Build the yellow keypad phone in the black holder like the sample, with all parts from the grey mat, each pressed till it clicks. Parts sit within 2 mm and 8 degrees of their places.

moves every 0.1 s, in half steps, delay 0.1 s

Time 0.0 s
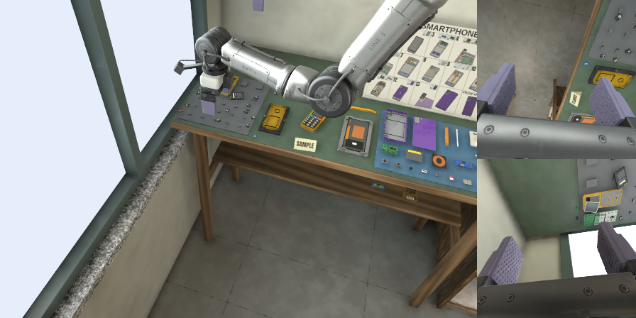C548 R522660577500600500468500405094e604619580 L486677460500600500532500595094e557633418

hold
B500504504
B500514513
B500527526
B501541538
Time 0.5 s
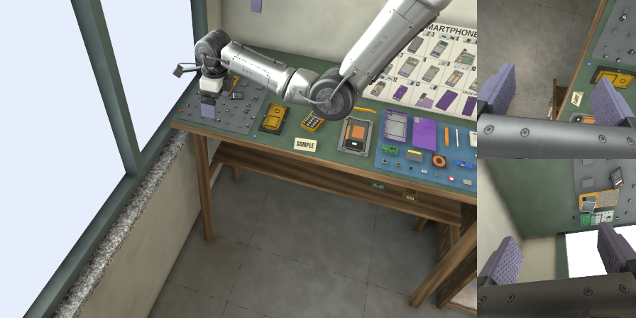C548 R519659572500600500470500405094e602619578 L486677455500600500530500595094e557633416

B502552548
B504560555
B506563559
B509563560
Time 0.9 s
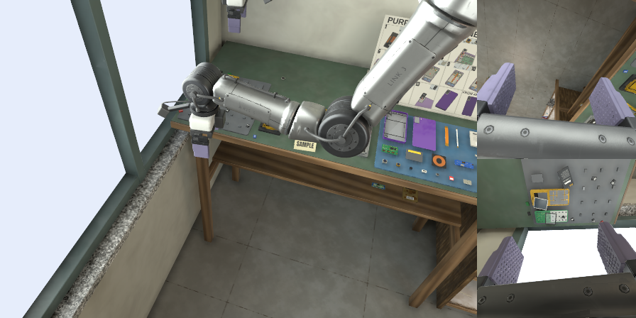C548 R497660535500600500484500401094e581619555 L481677414500600500516500599094e557633389

B512559557
B513552551
B512542541
B509531530
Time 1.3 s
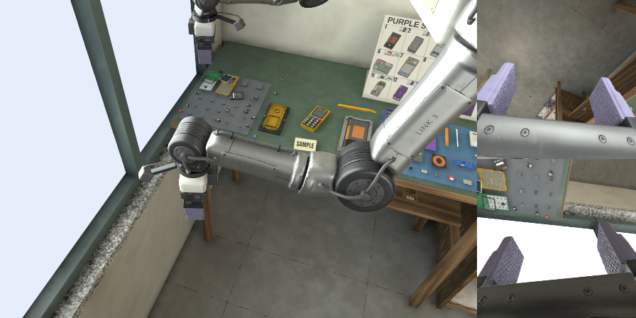C548 R476660492500600500500500400094e555619524 L480676370500600500500500600094e560633356

B506517517
hold
hold
hold
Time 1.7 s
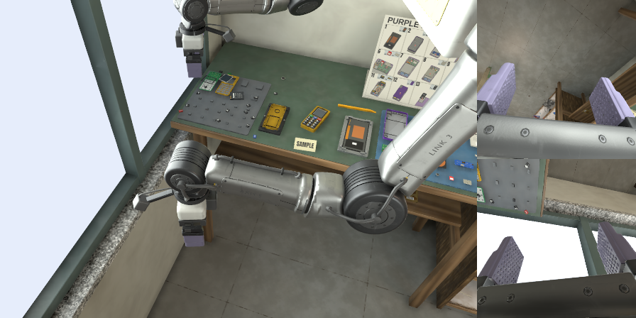C548 R471659481500600500504500400094e546619512 L480676359500600500496500600094e561633345

hold
hold
hold
hold
R500498500
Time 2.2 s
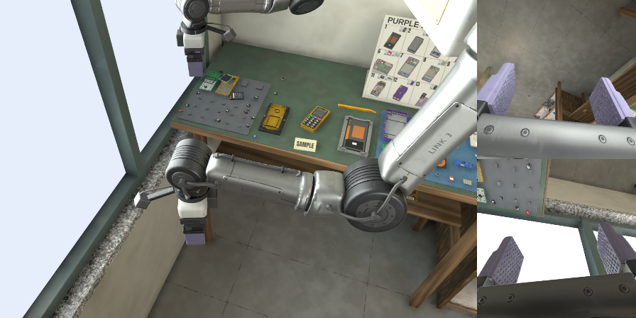C548 R472660481500600500504500400094e547619513 L480677359500600500496500600094e561633345

R499492504502496500500
R497480512503488503500
R497466522507478506500e495478532
R497452530511470507500e493466548
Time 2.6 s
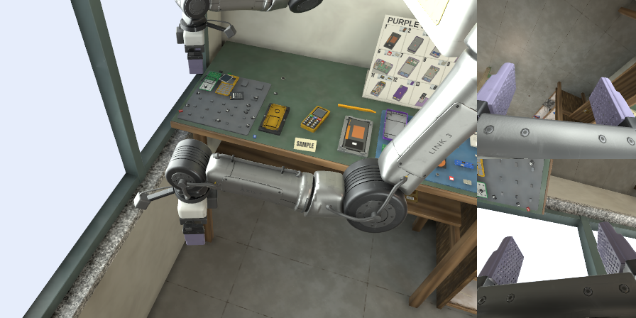C548 R471657482499600502510502401094e546618514 L480677359500600500496500600094e561633345

R502438537515462506500e491456557
R507430543519454505500e493448564
R517424549522448503500e498438571
R527422551525442500500e503428577
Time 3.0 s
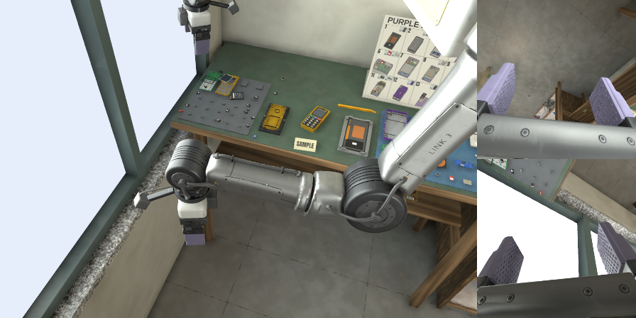C548 R472644491492599513538515409094e545609526 L480677359500600500496500600094e561633345

R541422555528440496500e508420580
R552426557529438490500e516414580
R564430560530440484500e524410575
R574434560531442481500e531408569
